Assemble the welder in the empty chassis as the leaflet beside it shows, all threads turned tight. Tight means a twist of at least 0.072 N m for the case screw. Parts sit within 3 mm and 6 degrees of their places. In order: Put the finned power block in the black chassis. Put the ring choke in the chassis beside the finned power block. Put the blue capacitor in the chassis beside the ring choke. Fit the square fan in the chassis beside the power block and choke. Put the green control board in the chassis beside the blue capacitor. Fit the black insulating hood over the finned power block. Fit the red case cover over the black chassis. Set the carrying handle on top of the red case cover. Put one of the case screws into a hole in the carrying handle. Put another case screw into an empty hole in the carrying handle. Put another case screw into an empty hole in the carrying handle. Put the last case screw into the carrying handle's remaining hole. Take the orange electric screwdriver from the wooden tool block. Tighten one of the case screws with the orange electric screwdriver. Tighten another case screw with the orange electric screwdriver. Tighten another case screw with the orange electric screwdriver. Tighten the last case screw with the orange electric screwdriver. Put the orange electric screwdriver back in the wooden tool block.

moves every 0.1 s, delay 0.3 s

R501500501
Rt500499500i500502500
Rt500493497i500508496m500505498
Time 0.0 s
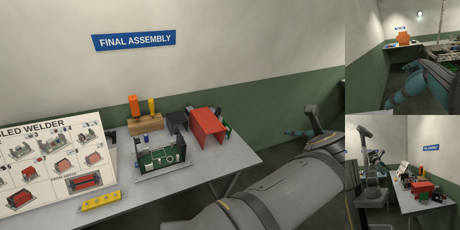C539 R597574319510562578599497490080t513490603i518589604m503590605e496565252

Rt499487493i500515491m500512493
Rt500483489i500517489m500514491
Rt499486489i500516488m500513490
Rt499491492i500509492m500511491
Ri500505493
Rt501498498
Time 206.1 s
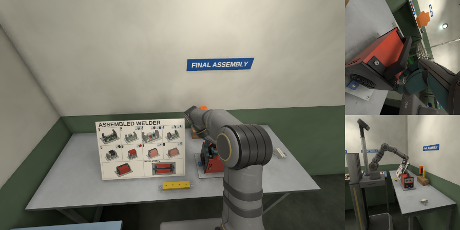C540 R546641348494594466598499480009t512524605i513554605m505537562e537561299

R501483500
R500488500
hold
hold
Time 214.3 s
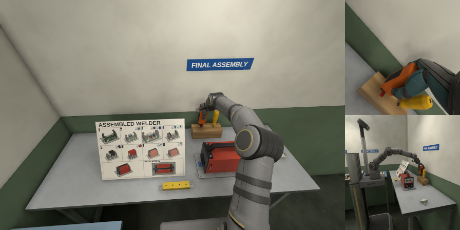C540 R546634416501600502491498600038t513516604i518568605m503566605e557572313

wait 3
R500499500
R500492500
R500484500
R500473500
R501467500
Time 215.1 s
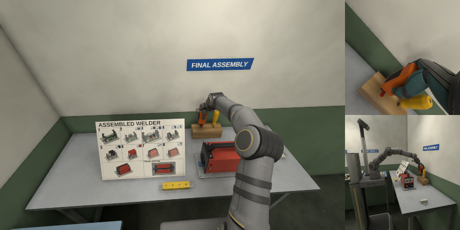C540 R546634416501600502491498600036t513516604i518565605m503565605e557572313

R501463500
R500464500
R500468500
R500474500
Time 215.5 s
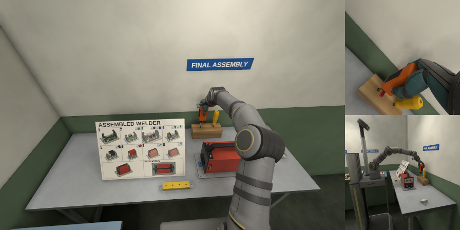C540 R546626416501600502491498600036t513516604i518565605m503565605e556570312

R500483500
hold
hold
hold
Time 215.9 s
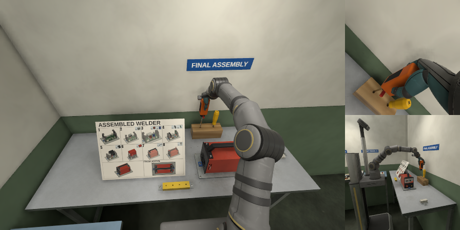C540 R546616416501600502491498600036t513516604i518565605m503565605e555569311

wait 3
R500494497
R499489492
R498482483
R496479473
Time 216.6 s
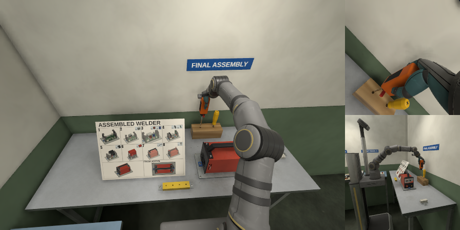C540 R546615416501600502491498600036t513516604i518565605m503565605e555569311

R495473462
R494470454
R494467449
R495468449
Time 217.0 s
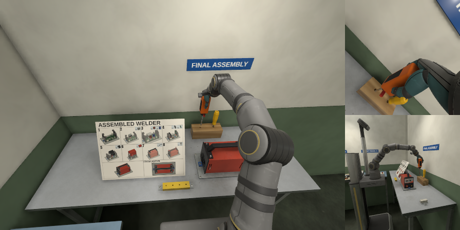C540 R545609410501600502491498600036t513516604i518565605m503565605e555565306

R497473455500498501500
R498479463499496501500
R499486471499492500500
R500489477499488500500
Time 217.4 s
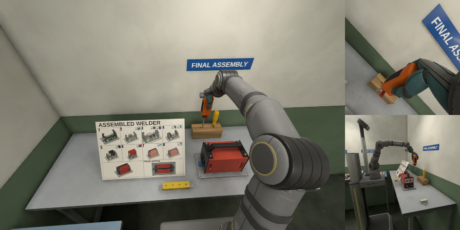C540 R543598393501600503491498600036t513516604i518565605m503565605e551553289

R502491477499484500500
R503492476499481500500
R504495476499481500500
R503498478499482500500
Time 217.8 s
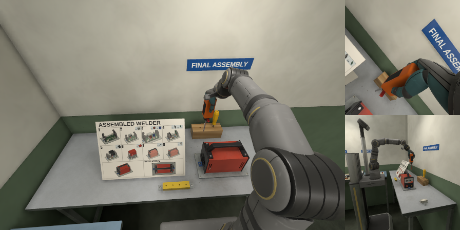C540 R543593382501600502481498598036t513516604i518565605m503565605e545549279

R504502482499484500500
R504505485499486500500
R505508489499488500500t501529490i499487497m501485496
R504509492499490500500
